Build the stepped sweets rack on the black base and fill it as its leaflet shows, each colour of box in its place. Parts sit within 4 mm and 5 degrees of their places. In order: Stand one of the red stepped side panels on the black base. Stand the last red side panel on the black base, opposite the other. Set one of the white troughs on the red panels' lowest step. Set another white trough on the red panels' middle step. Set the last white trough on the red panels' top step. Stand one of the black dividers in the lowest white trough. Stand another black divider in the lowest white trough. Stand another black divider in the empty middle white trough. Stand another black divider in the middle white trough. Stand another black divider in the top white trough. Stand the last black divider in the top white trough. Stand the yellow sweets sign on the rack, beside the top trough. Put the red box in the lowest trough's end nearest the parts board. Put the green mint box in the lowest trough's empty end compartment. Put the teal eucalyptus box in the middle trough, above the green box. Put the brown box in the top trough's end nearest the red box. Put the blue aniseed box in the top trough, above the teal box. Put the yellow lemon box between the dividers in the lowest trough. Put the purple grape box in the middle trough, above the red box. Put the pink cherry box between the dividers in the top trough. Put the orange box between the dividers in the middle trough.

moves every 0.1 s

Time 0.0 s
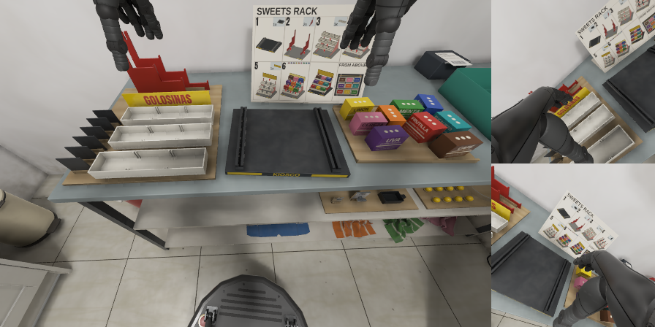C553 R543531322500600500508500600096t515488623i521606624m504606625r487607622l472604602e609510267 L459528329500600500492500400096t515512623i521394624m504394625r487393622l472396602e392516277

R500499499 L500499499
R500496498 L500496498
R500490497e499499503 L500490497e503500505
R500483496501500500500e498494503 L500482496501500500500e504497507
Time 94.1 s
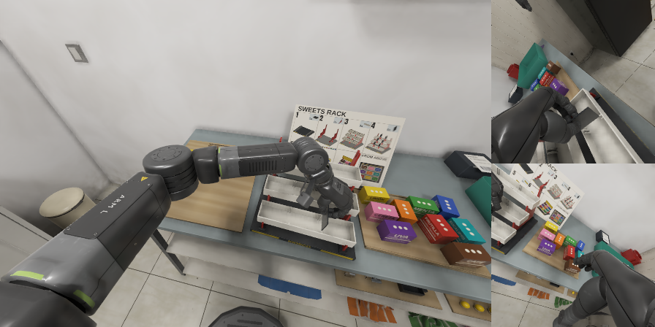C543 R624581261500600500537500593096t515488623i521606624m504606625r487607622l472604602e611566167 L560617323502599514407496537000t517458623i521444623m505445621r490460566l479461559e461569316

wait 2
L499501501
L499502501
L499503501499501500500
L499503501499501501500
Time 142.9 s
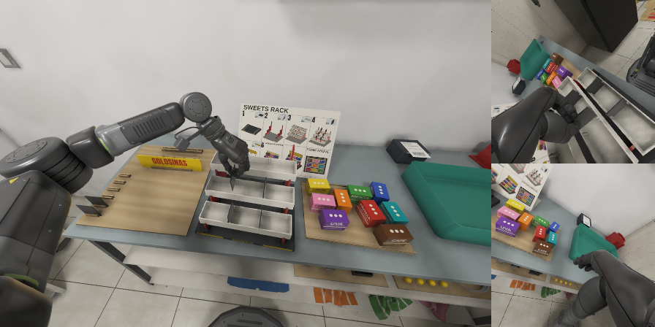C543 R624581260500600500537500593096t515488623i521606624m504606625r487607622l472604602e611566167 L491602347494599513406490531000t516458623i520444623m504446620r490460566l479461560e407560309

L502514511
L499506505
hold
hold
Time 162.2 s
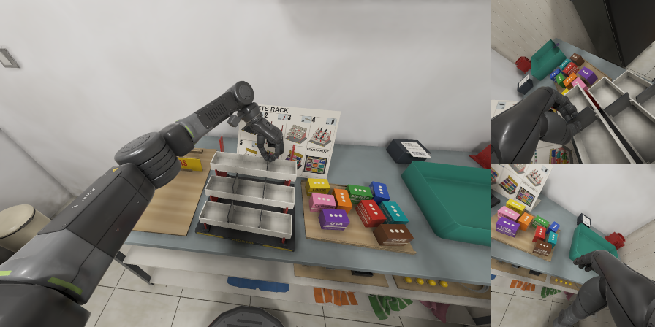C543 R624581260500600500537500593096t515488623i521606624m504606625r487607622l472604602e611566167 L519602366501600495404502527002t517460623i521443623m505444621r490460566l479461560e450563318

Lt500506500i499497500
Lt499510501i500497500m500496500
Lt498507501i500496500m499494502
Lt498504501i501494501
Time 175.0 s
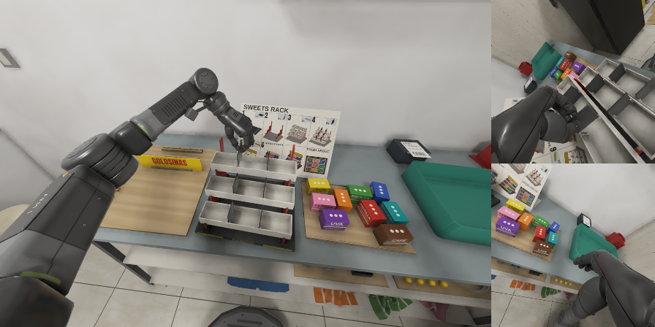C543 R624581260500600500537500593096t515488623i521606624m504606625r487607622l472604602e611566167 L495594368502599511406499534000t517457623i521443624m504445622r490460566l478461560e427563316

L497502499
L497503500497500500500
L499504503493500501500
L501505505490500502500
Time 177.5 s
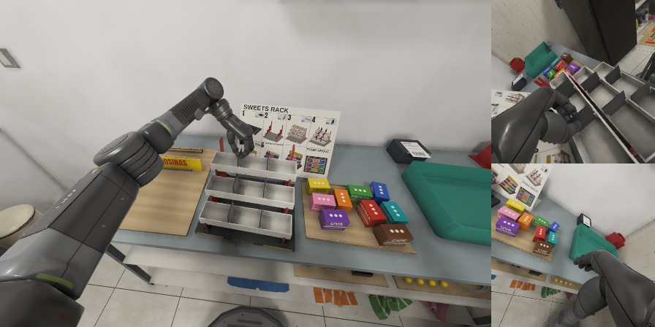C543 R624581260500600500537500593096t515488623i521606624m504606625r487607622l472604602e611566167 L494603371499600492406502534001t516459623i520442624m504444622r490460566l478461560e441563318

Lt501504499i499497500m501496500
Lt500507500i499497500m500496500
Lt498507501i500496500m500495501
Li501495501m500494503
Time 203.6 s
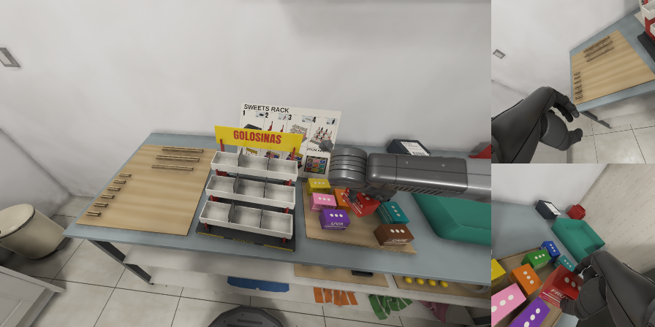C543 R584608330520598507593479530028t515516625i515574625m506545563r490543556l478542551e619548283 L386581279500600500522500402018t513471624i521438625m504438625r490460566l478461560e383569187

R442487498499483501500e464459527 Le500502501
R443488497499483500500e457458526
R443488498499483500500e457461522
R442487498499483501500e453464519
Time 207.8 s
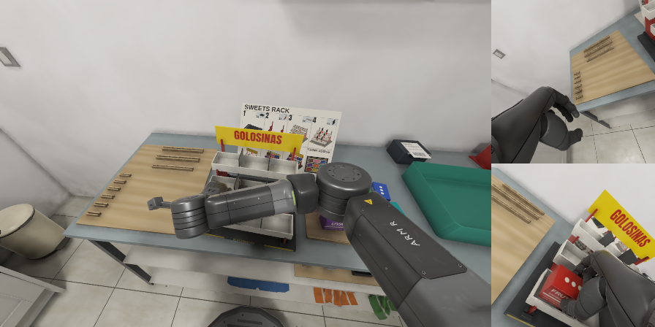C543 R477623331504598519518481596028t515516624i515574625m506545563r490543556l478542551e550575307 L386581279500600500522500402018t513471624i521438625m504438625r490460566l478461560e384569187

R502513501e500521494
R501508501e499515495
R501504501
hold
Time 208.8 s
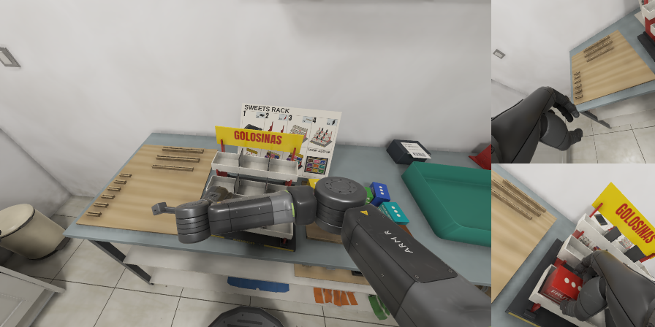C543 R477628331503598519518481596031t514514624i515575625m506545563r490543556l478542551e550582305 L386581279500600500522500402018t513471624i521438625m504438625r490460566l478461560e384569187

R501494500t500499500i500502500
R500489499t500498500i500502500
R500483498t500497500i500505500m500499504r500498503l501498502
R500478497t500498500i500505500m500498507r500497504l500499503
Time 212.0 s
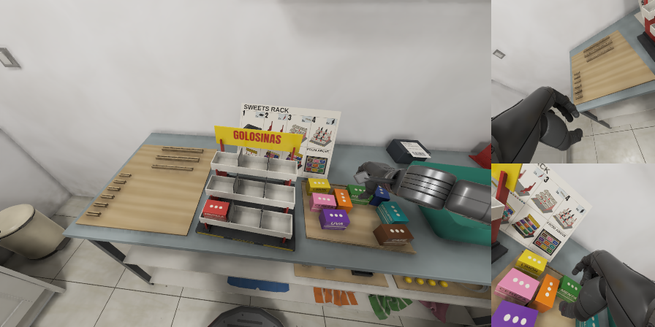C543 R594612343503598520519480596035t515512624i515581625m506544574r490540566l479539560e637552251 L386580279500600500522500402018t513471624i521438625m504438625r490460566l478461560e383569188

R545517519
R536523523
R524528525
R515529525
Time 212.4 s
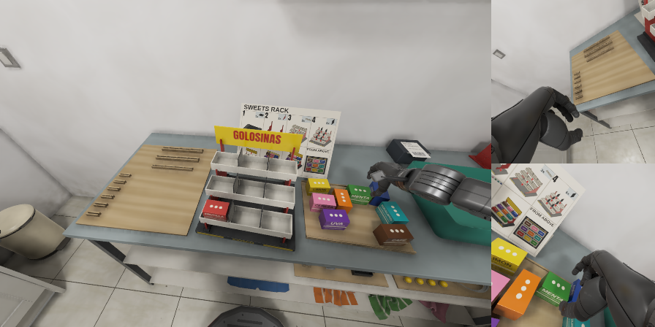C543 R609620352503598520519480596035t515512624i515581625m506544574r490540566l479539560e637554252 L386580279500600500522500402018t513471624i521438625m504438625r490460566l478461560e383569188

R507527522e493506522
R504522518e493504520
R501513511
hold
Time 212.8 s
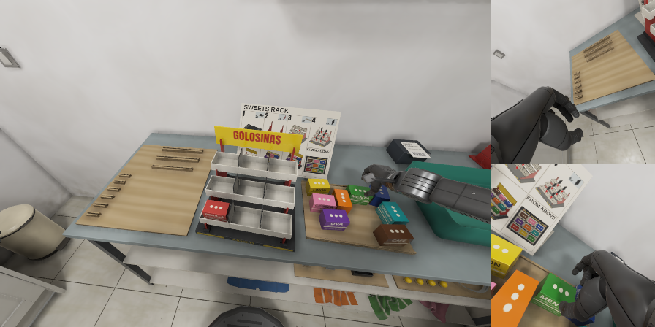C543 R611629358503598520519480596035t515512624i515581625m506544574r490540566l479539560e634556259 L386581279500600500522500402018t513471624i521438625m504438625r490460566l478461560e383569187

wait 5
R500500502
hold
hold
hold
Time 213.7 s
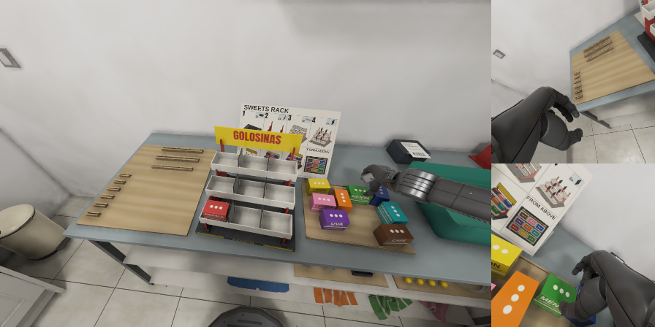C543 R611629359503598520519479596035t515512624i515581625m506544574r490540566l479539560e634556259 L386581279500600500522500402018t513471624i521438625m504438625r490460566l478461560e383569187

R498508501501500499500t500497500i500503500
R497516501501499499500
R497522500
R499521501
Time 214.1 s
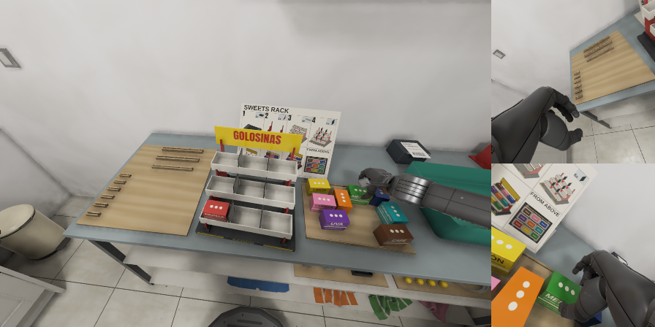C543 R610634359504598521518478596039t515510624i515584625m506544574r490540566l479539560e633559261 L386581279500600500522500402018t513471624i521438625m504438625r490460566l478461560e383569187

R500517501
R501510501
hold
R500501501
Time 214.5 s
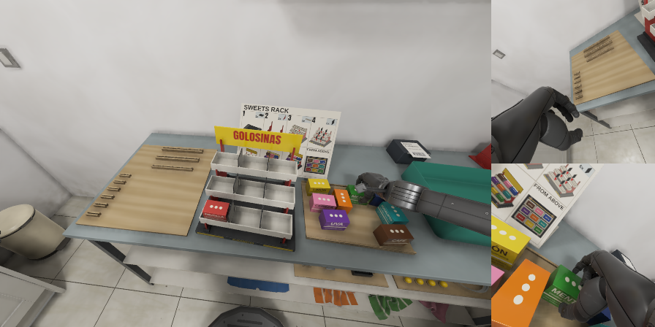C543 R610639359504598521518478596039t515510624i515584625m506544574r490540566l479539560e633561261 L386581279500600500522500402018t513471624i521438625m504438625r490460566l478461560e383569187

hold
hold
Rt500506500i500495500
hold
Ri500495500
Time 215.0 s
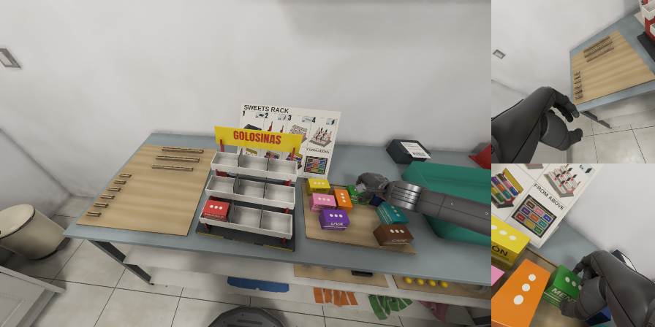C543 R610639359504598521518478596032t515514624i515580625m506544574r490540566l479539560e633561262 L386581279500600500522500402018t513471624i521438625m504438625r490460566l478461560e383569187

Rt500504500i500495500
Rt500503500i500495500
Rt500503500i500499500
Rt501506499i501492499r500500499l500500499
Rt501515498i502484497m500500497r500500497l500500497
Rt502522496i503477495l501500497
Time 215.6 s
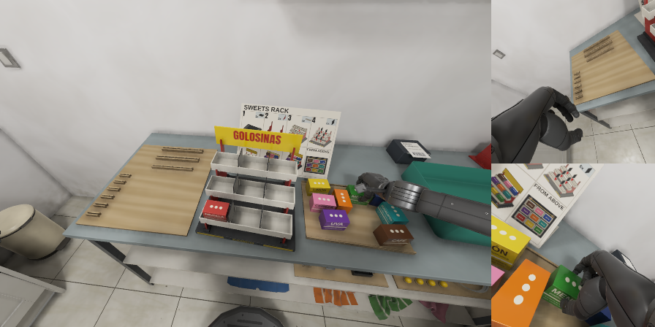C543 R610639359504598521518478596028t515517624i515576625m506544572r490540564l479539558e633561262 L386581279500600500522500402018t513471624i521438625m504438625r490460566l478461560e383569187

Rm500500497r500500497
R500495501t501524495i502477495m500500497r500500497l501501497
R500485501t502524495m500500497
R500477501m500500497r500500497l500500498
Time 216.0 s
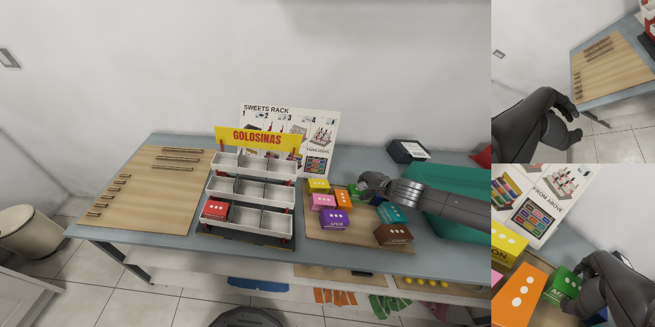C543 R610636359504598521518478596028t515517624i515575625m506544568r490540561l479540555e633560261 L386581279500600500522500402018t513471624i521438625m504438625r490460566l478461560e383569187

R500474501m500500497r500500497l500500498e503487494
R500479501e502490496
R500488501m500500497r500501498l500501498e501493498
hold
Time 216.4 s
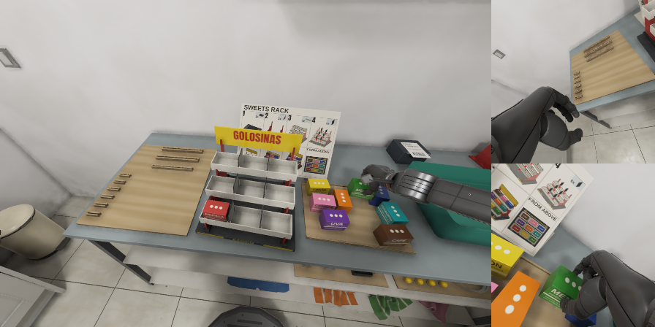C543 R610629359504598521518478596028t515517624i515575625m506544565r490540558l479540552e634556259 L386581279500600500522500402018t513471624i521438625m504438625r490460566l478461560e383569187

hold
Rm500501498r500501499l500501499
R500498501
R498489500
R494478498r499501499
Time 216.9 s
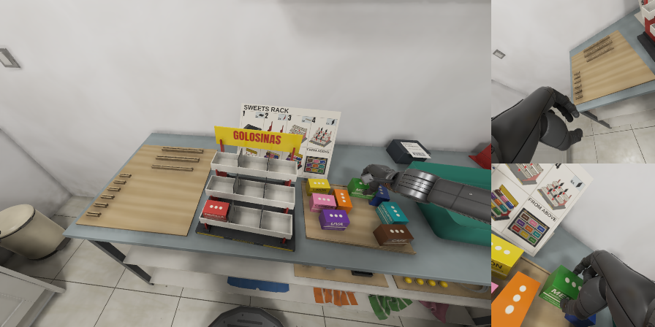C543 R610628359504598521518478596028t515517624i515575625m506545563r490541557l478541551e634556259 L386581279500600500522500402018t513471624i521438625m504438625r490460566l478461560e383569187

R480471493
R466472487
R454476483
R450481481e497492508
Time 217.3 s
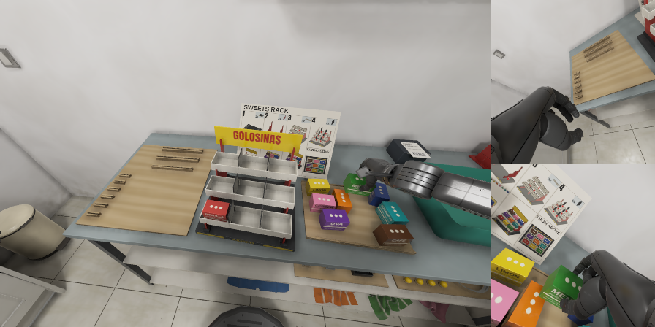C543 R598617354504598522518478596028t515517624i515575625m506545563r490542556l478541551e635553257 L386581279500600500522500402018t513471624i521438625m504438625r490460566l478461560e383569187

R448484481499499501500
R448484480
R448484480
R449484480
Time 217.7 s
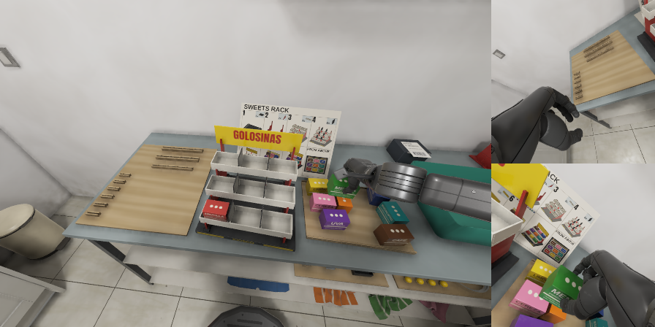C543 R578610345503598521518478596028t515517624i515575625m506545563r490542556l478541551e632550262 L386580279500600500522500402018t513471624i521438625m504438625r490460566l478461560e383569187

R449485480e485490529
R449484481499499500500
R448484481
R448484480
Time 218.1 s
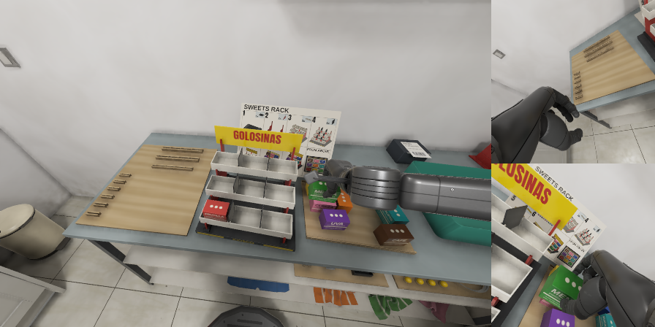C543 R558604337503598521517479596028t515517624i515575625m506545563r490542556l478541551e625547275 L386580279500600500522500402018t513471624i521438625m504438625r490460566l478461560e383569187

R448484480e466488540
R449485480t501525495r500501499e460485541
R449488480e455487541
R452495481499499501500e453493536
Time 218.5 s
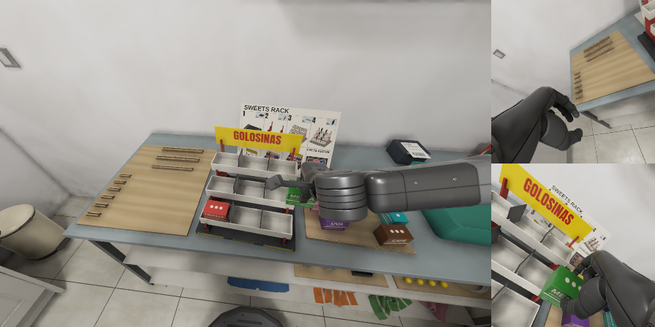C543 R538599328503598521517479596028t515517625i515575625m506545563r490543556l478541551e610543291 L386581279500600500522500402018t513471624i521438625m504438625r490460566l478461560e383570187

R462511485e460505529
R473525490e468515523
R486531495e478521515
R495528498e488519508
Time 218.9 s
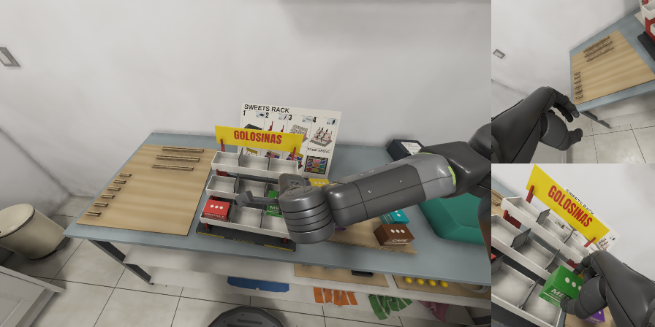C543 R526606323502598520516480597028t515517625i515575625m506545563r490543556l478541551e597546300 L386581279500600500522500402018t513471624i521438625m504438625r490460566l478461560e383569187

R500518500e496511503
R501507500
hold
hold
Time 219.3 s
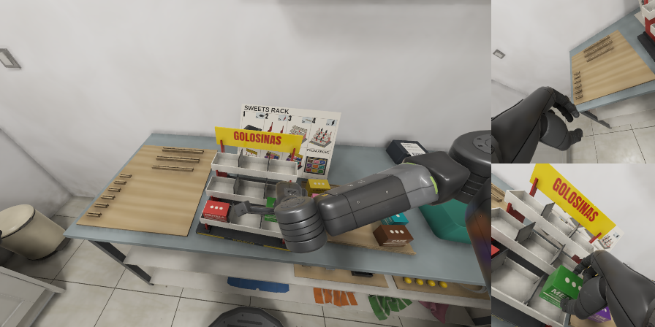C543 R525612323502598520516480597028t515517625i515575625m506545563r490543556l478541551e596550301 L386581279500600500522500402018t513471624i521438625m504438625r490460566l478461560e383570187

R501499501
hold
hold
R502499501
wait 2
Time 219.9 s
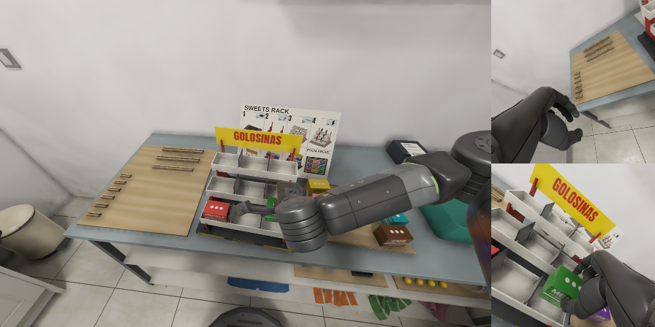C543 R525611323502598520516480597028t515517625i515575625m506545563r490543556l478541551e596550301 L386581279500600500522500402018t513471624i521438625m504438625r490460566l478461560e383570187

hold
R501505501500500499500
R501511500
R502518500
R502522501
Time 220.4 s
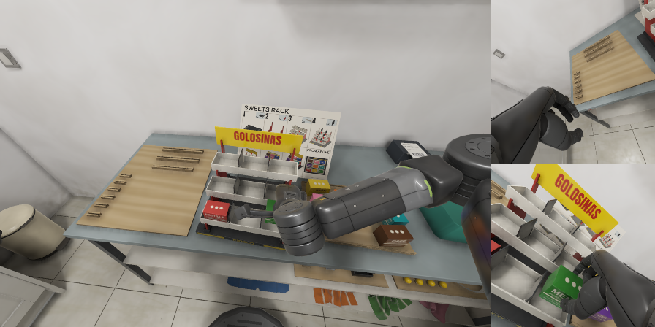C543 R525615323503598520516480597028t515517625i515575625m506545563r490543556l478541551e596553301 L386581279500600500522500402018t513471624i521438625m504438625r490460566l478461560e383570187

R502524502e496514502
R501524502e495512503
R501521502
R501517502
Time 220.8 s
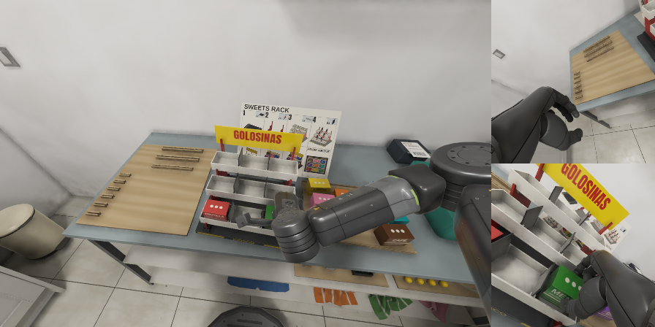C543 R526624323503598520516479597028t515517625i515575625m506545563r490543556l478541551e594557302 L386580279500600500522500402018t513471624i521438625m504438625r490460566l478461560e383569187

R501512502
R501508501
R501504501
hold
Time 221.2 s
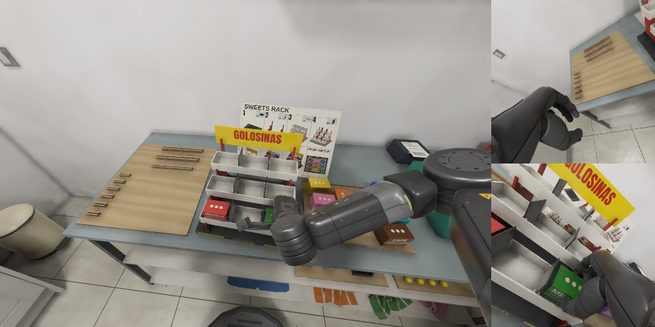C543 R525627323503598520516479597028t515517625i514575625m506545563r490543556l478541551e594560302 L386580279500600500522500402018t513471624i521438625m504438625r490460566l478461560e383569187

hold
R502502501t500512498i502488498
R502503501t500499500i500499500
R501502500i500501500
R501499500t500498500i500501500
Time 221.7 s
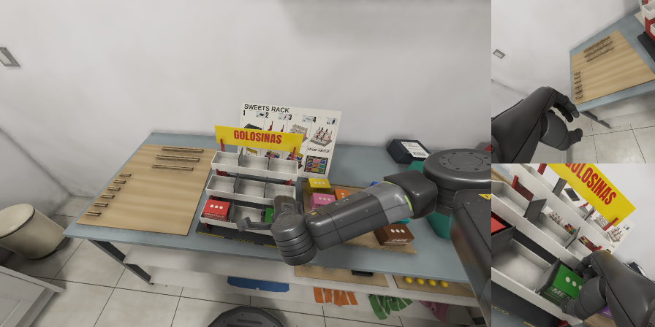C543 R526628323503598520516480597030t515516625i515577625m506545563r490543556l478541551e594560302 L386580279500600500522500402018t513471624i521438625m504438625r490460566l478461560e383569187

R501495500t500498500i500501500
R501490500t500497500i500502500
R501483499t500496500i500504500m500499504r500499504l500500502
R500478497t500497500i500505500m500499506l500499503e499486500
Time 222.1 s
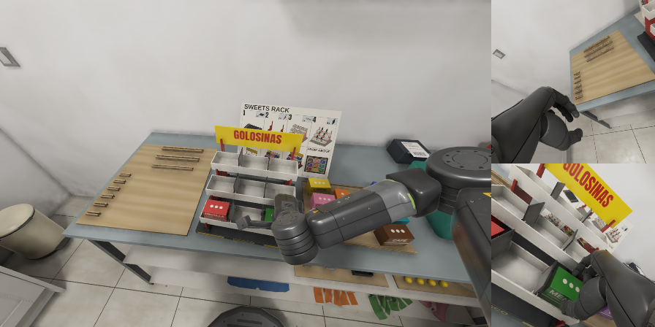C543 R526624323503598520516479597034t515513625i515580625m506544564r490542557l478541551e595558302 L386580279500600500522500402018t513471624i521438625m504438625r490460566l478461560e383569187

R500476495t500499500m500500507r500497504l501498506e499485500
R500475494500501500500i501500500m500500506r500499505e499483501
R507475496500502500500m500500505r500499505l500500503
R517475501500505500500i500498500r500500504l500500502
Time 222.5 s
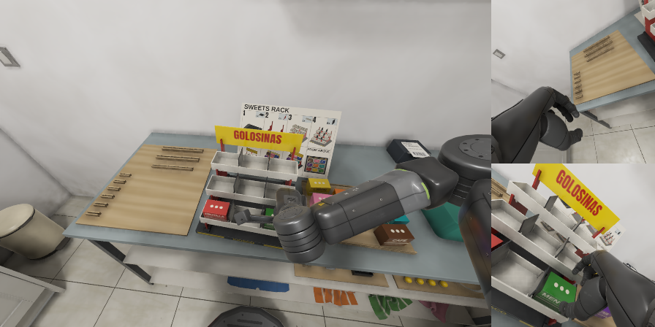C543 R526614321503598521517479596036t515512625i515582625m506544572r490540563l479540557e595552301 L386580279500600500522500402018t513471624i521438625m504438625r490460566l478461560e383569187

R532486505500510500500m500500502l500500502
R543498507500516500500r500500502e527500484
R550506508500519500500r500500501e526502482
R551508508500520500500e525503481
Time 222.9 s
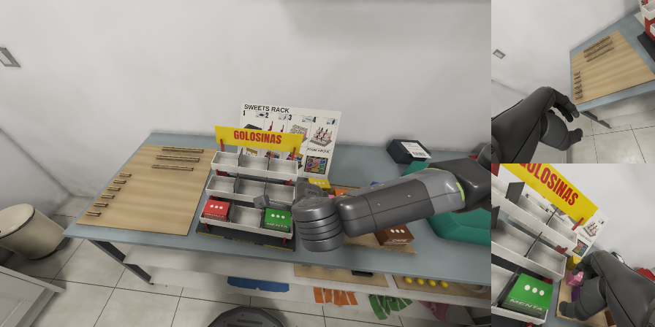C543 R541612323507598520535479591036t515512625i515581625m506544574r490540566l478540559e605551295 L386580279500600500522500402018t513471624i521438625m504438625r490460566l478461560e383569187

R551508508500520500500e527504479
R550508508499520500500e524504479
R551508508499520499500
R551508508500520499500
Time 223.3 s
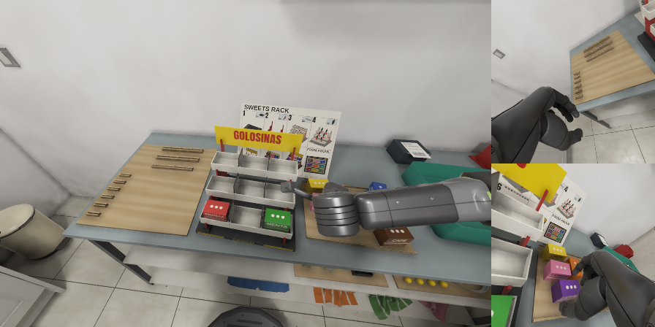C543 R560615326512598517558480579036t515512625i515581625m506544574r490540566l478540559e615552287 L386581279500600500522500402018t513471624i521438625m504438625r490460566l478461560e383569187

R550508508500519499500
R551508509500520500500e519501479
R551507509500520500500
R550507508500520500500
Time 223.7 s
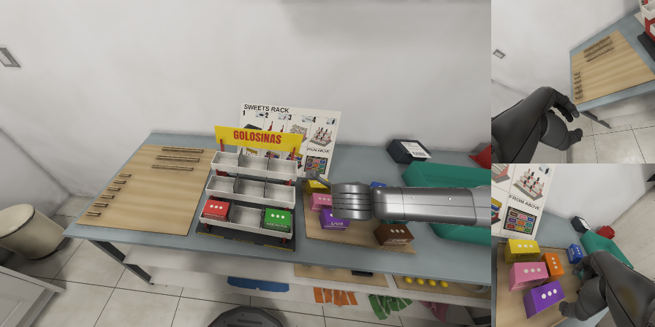C543 R580618329516598513577480560036t515512625i515581625m506544574r490540566l478540559e623553279 L386580279500600500522500402018t513471624i521438625m504438625r490460566l478461560e383569187

R549507508500519499500
R549508508500519499500e510502486
R551508509500519500500e507502488
R550508508500519500500e506501490
